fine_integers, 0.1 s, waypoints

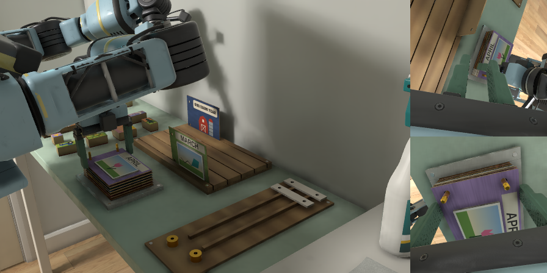R 379 58 837, 0 0 -100, 100 0 0, 103. L 550 80 993, -32 -55 -77, -87 -15 47, 24. Base. Camera 40 -853 1278, 52 76 -39, 81 -58 -5
37865,5835,83684,22188,22237,23,10294,54960,7994,99307,19781,-14490,995,2388,0,0,0

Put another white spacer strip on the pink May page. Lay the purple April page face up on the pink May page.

37882,5827,83694,22130,22383,66,11000,54956,7993,99309,19744,-14420,965,2388,29,3,-3
